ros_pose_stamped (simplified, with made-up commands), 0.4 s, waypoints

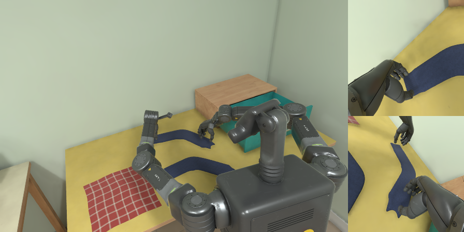R 617 -26 46, 1 0 -100, 83 56 0, 44, tips 15 18 124, 21 76 125, 4 77 125, -12 77 122, -27 79 109. L 758 246 47, 0 0 -100, -100 -1 0, 44, tips 15 -17 124, 21 -77 125, 4 -76 125, -12 -77 122, -27 -79 109. Base. Camera -311 343 857, 82 -17 -54, -26 -96 -9
right_pose: {position: {x: 0.6165, y: -0.0265, z: 0.0455}, orientation: {x: 0.468, y: 0.884, z: 0.001, w: 0.003}}
right_gripper: {position: 0.0437}
right_thumb: {thumb_x: 0.0152, thumb_y: 0.0178, thumb_z: 0.1242}
right_index: {index_x: 0.0209, index_y: 0.0762, index_z: 0.1252}
right_middle: {middle_x: 0.0041, middle_y: 0.0766, middle_z: 0.1254}
right_ring: {ring_x: -0.0124, ring_y: 0.0769, ring_z: 0.1218}
right_little: {little_x: -0.0275, little_y: 0.0787, little_z: 0.1091}
left_pose: {position: {x: 0.7582, y: 0.2457, z: 0.0470}, orientation: {x: -0.710, y: 0.704, z: 0.000, w: 0.001}}
left_gripper: {position: 0.0444}
left_thumb: {thumb_x: 0.0149, thumb_y: -0.0171, thumb_z: 0.1242}
left_index: {index_x: 0.0209, index_y: -0.0766, index_z: 0.1253}
left_middle: {middle_x: 0.0042, middle_y: -0.0763, middle_z: 0.1252}
left_ring: {ring_x: -0.0124, ring_y: -0.0768, ring_z: 0.1217}
left_little: {little_x: -0.0275, little_y: -0.0791, little_z: 0.1091}
base: {forward: 0.0000, left: 0.0000, turn_left: 0.000}

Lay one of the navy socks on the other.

right_pose: {position: {x: 0.6165, y: -0.0267, z: 0.0161}, orientation: {x: 0.468, y: 0.884, z: 0.001, w: 0.003}}
right_gripper: {position: 0.0436}
right_thumb: {thumb_x: 0.0150, thumb_y: 0.0171, thumb_z: 0.1240}
right_middle: {middle_x: 0.0041, middle_y: 0.0763, middle_z: 0.1259}
right_ring: {ring_x: -0.0124, ring_y: 0.0772, ring_z: 0.1217}
right_little: {little_x: -0.0274, little_y: 0.0791, little_z: 0.1093}
left_pose: {position: {x: 0.7586, y: 0.2463, z: 0.0164}, orientation: {x: -0.713, y: 0.701, z: -0.004, w: 0.002}}
left_gripper: {position: 0.0447}
left_thumb: {thumb_x: 0.0152, thumb_y: -0.0167, thumb_z: 0.1241}
left_index: {index_x: 0.0209, index_y: -0.0765, index_z: 0.1250}
left_middle: {middle_x: 0.0041, middle_y: -0.0767, middle_z: 0.1248}
left_ring: {ring_x: -0.0124, ring_y: -0.0771, ring_z: 0.1216}
left_little: {little_x: -0.0274, little_y: -0.0792, little_z: 0.1091}
base: {forward: 0.0001, left: 0.0001, turn_left: 0.000}
